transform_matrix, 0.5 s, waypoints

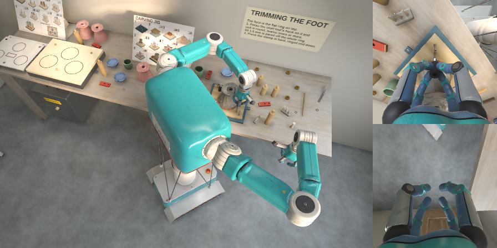R 351 -373 189, 0 0 -100, 100 -7 0, 27, tips 0 -20 123, 21 0 123, 0 20 123, -20 0 123. L 383 41 126, 0 1 -100, -71 -70 -1, 14, tips 0 13 122, 13 0 122, 0 -14 122, -14 0 122. Base. Camera -276 -544 1256, 24 46 -86, 88 -47 0
right matrix: 0.068 0.998 0.002 0.351 0.998 -0.068 -0.002 -0.373 -0.001 0.002 -1.000 0.189; gripper: 0.027; thumb: 0.000 -0.020 0.123; index: 0.021 0.000 0.123; middle: 0.000 0.020 0.123; ring: -0.020 0.000 0.123
left matrix: 0.703 -0.711 0.004 0.383 -0.711 -0.703 0.008 0.041 -0.003 -0.008 -1.000 0.126; gripper: 0.014; thumb: 0.000 0.013 0.122; index: 0.013 0.000 0.122; middle: 0.000 -0.014 0.122; ring: -0.014 0.000 0.122
base: 0.000 0.000 0.000

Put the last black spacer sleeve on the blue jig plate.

right matrix: 0.068 0.998 0.006 0.350 0.998 -0.068 0.005 -0.374 0.005 0.005 -1.000 0.189; gripper: 0.026; index: 0.020 0.000 0.123
left matrix: 0.709 -0.706 0.002 0.383 -0.706 -0.709 0.001 0.041 0.000 -0.002 -1.000 0.085; gripper: 0.000; thumb: 0.000 0.007 0.118; index: 0.003 0.001 0.117; middle: 0.000 -0.002 0.117; ring: -0.002 0.001 0.116
